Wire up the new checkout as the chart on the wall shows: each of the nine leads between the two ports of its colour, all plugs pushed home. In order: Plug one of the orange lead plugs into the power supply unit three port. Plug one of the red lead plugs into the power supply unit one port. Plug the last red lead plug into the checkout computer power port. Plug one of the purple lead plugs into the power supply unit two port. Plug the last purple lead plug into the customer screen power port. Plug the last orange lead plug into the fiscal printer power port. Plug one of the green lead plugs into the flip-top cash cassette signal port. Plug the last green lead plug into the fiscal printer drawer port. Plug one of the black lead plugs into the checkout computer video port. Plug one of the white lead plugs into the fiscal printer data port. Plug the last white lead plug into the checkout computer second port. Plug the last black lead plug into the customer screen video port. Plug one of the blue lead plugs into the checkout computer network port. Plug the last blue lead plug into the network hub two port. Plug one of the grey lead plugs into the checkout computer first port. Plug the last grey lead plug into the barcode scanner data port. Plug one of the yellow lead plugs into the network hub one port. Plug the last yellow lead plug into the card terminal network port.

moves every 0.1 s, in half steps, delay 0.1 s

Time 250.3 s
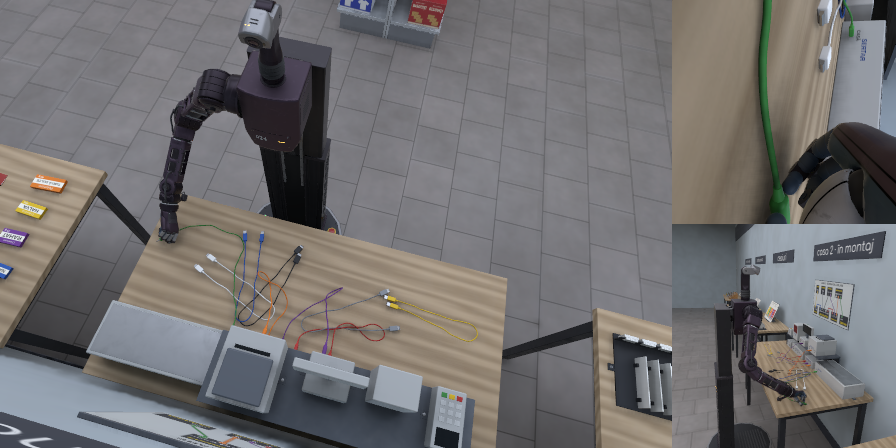C564 R358852398441569459557500418007t514525591i515553592m505537562r492534556l482532550e388779482

Rt500496500i500495500
Ri500495500
Ri500495500
Ri501495500
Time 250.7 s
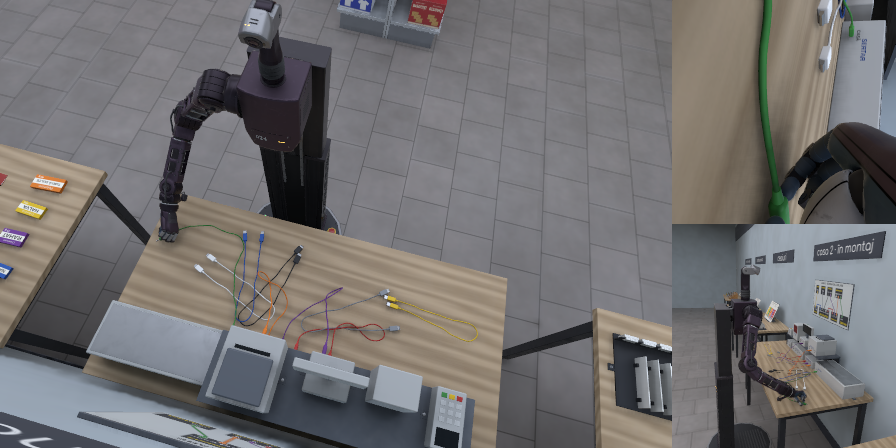C564 R358852398441570459557500418007t514522591i515547592m505537562r492534556l482532550e388779482

Rt500503499i500498498
Rt501514495i502490493m500500498r500500498l500501499
Rt502522489i504483486m500500497l500500498
Rt503525486i505480483r500500497
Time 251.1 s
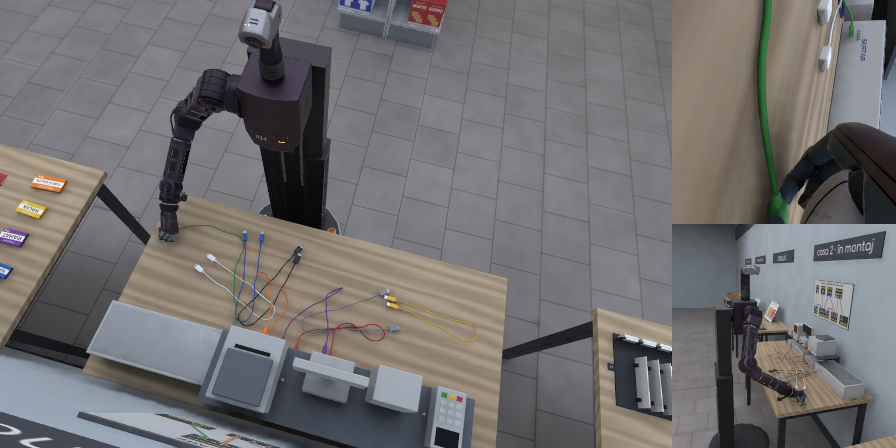C564 R358852398441569459557500418004t514524590i516545591m505537562r492534555l482533549e388778482

Ri505479482m500500497l501500498
Rt504525484i506477480m500500497r500500498l501501498
Ri506477479r500500498
Rm500500497r500500498l500500498e513508499
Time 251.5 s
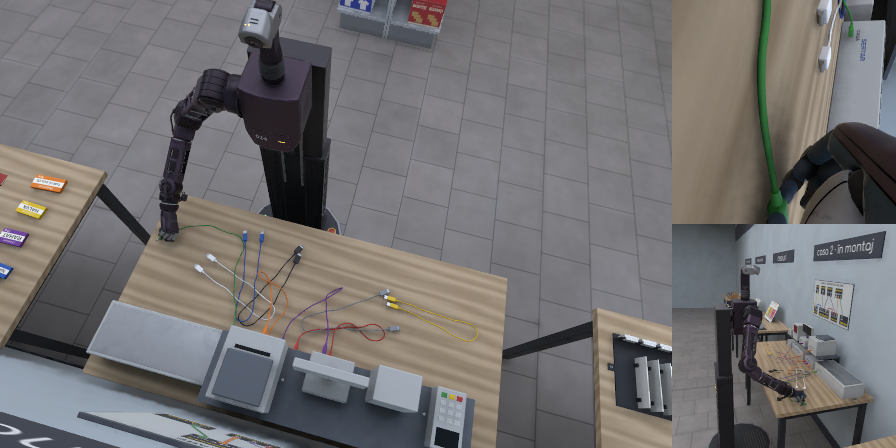C564 R358852398441569459557500418003t514526591i516545592m506537558r492534552l483533547e388778482

R501500497e523516499
Rt503524483m500500498r500500498l500500498e534522498
Rm500500498r499500498e541526495
Re551530491
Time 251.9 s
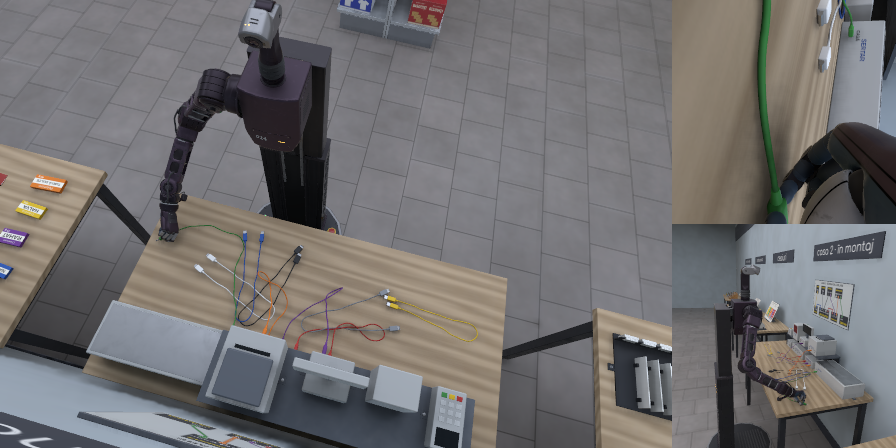C564 R358852398441569459557500418003t515526591i516546592m506537555r492534550l482533545e394782482

R501500497500500500500m500501498r500501498l500501499e559534485
Re562536477
R504484498500498500500e545522489
R508456499500492500500e513498514
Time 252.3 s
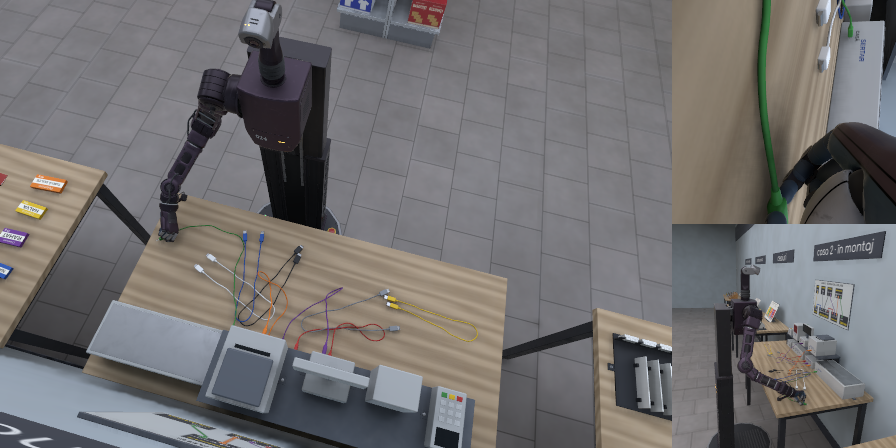C564 R358852398441570459557500418003t515526591i516546593m506538553r492535548l482534544e405788479

R510424498500484500500e482478538
R514398496500476500500i506476478r499501499l500501499e464466548
R521384493500470500500
R528380488500464500500
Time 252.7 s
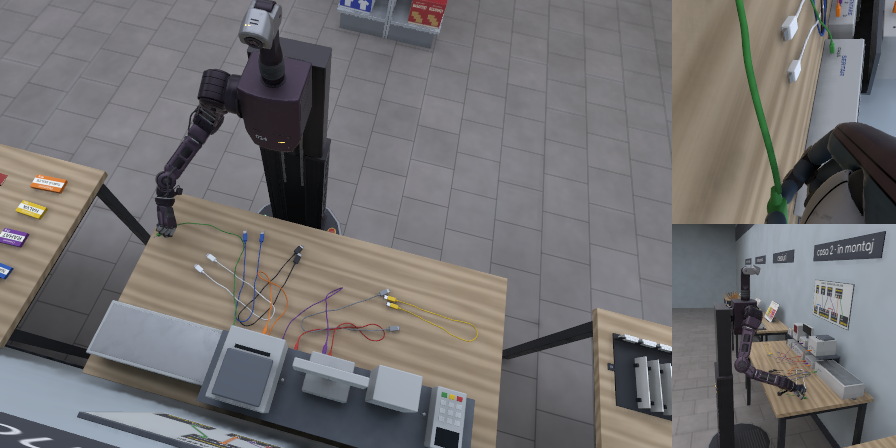C564 R360836398447570452567500425003t515526591i516546593m506538553r492535547l482535543e400782488

R534380483500462500500
R539382479500462500500
R544384475499460498500
R548386470499460498500
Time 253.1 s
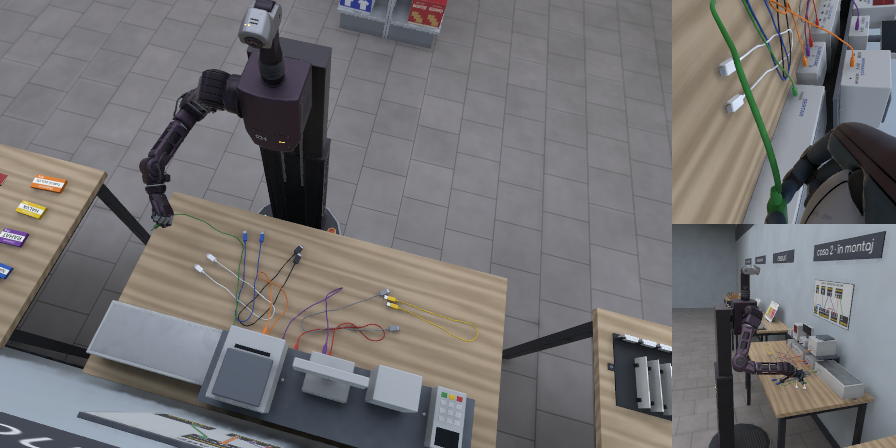C564 R367813394460570441583500444003t515526591i516546593m506538553r491536547l482535543e388773491

R550388470499460498500
R552386469497460499500
R552388469497460499500
R552388469499462498500
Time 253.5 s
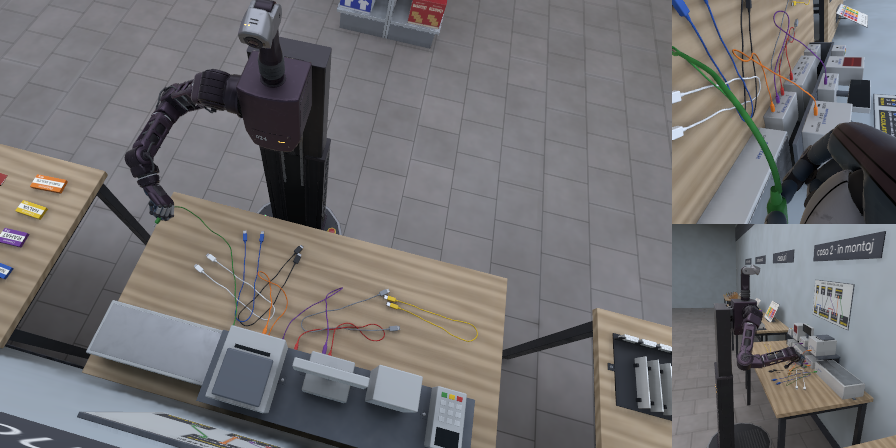C564 R377790389477570432595500468003t515526591i516546593m506538553r491536547l482535543e376765486

R550388470499462498500
R550388470500460500500
R552388469500460500500
R552390469499462498500
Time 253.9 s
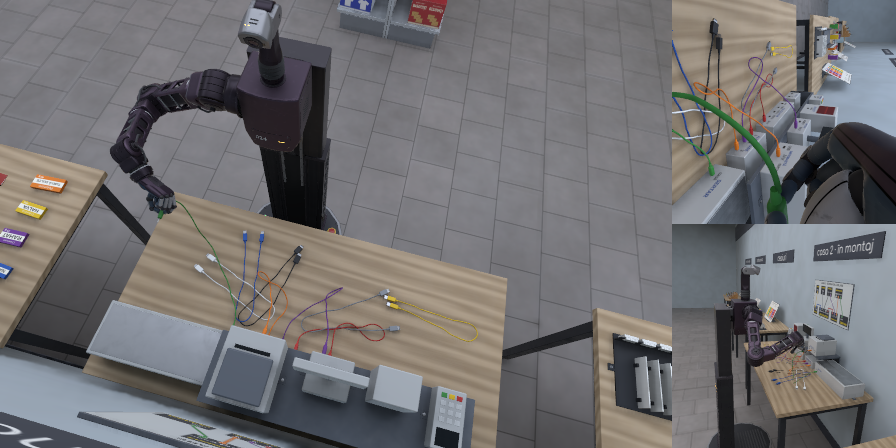C564 R387768383495570429600500494003t515526591i516546593m506538553r491536547l482535543e362753474

R550398470499464498500e452430425
R548412470499468498500e464436426
R549424468499472498500e476454425
R564450457499478498500e494492407
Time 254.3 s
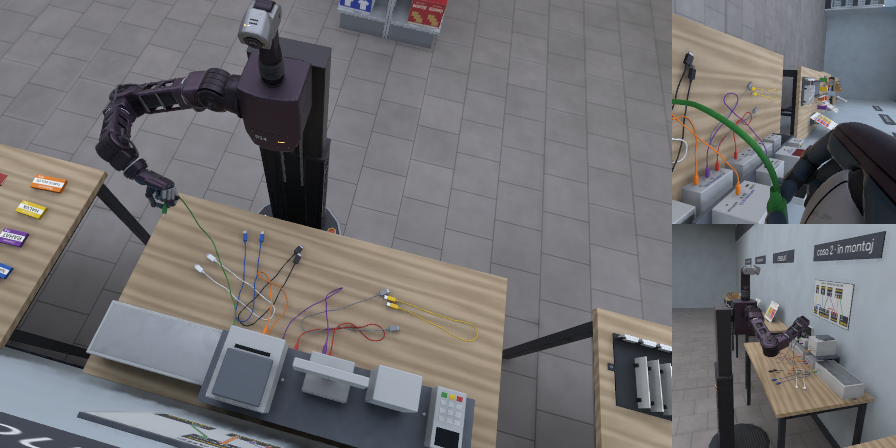C564 R397750377512570430599500517003t515526591i516546593m506538553r491536547l482535543e354740459

R586480441499484498500e514532385
R598520434499490498500e530554389
R595554433
R589576440
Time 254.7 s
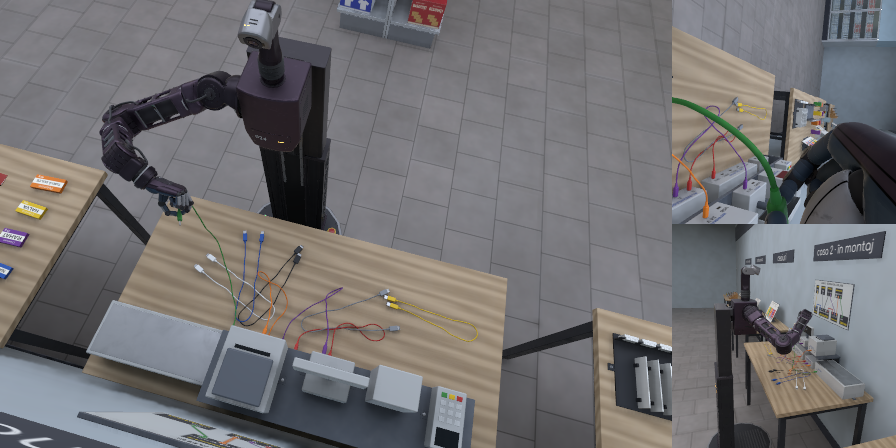C564 R413748366519570431596499526003t515526591i516546593m506538553r491536547l482535543e359748438

R586584443e545556443
R585588444
R584590442
R581590441498510501500
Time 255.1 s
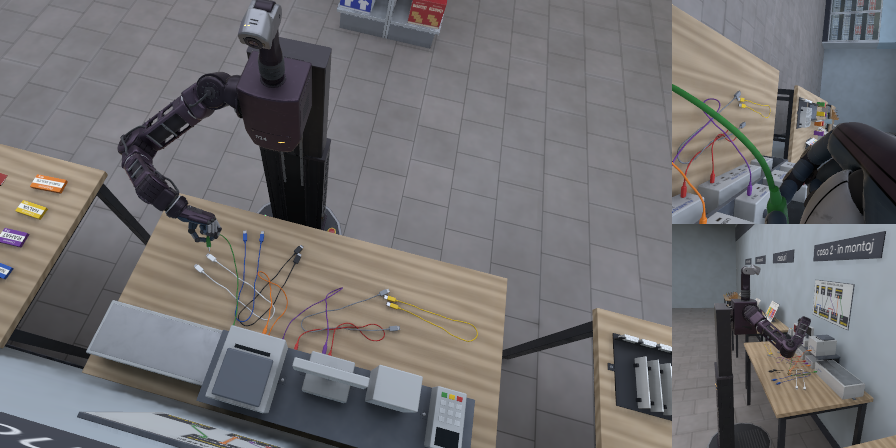C564 R430765354520570431596499527003t515526591i516546593m506538553r491536547l482535543e369759426

R577590441498520501500
R569586442498534501500
R562582447500544500500
R556578443499550498500
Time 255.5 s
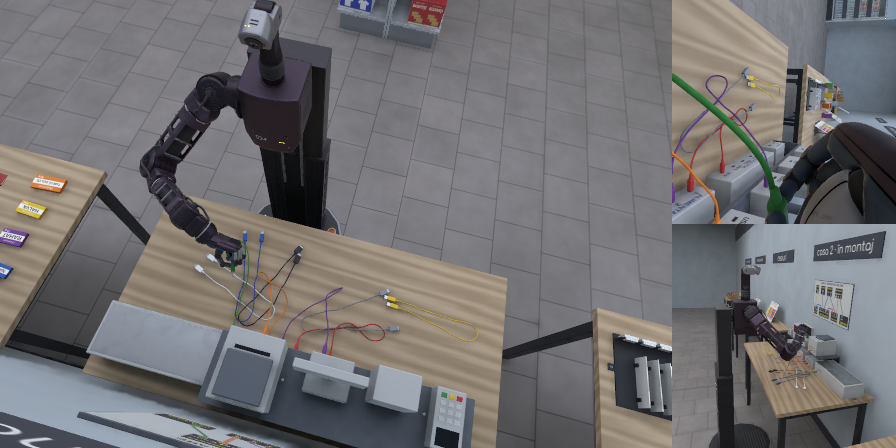C564 R443782342508570429599500511003t515526591i516546593m506538553r491536547l482535543e383771420

R550576439499550498500
R538572427498544501500
R527568416498532501500
R513554418498520501500
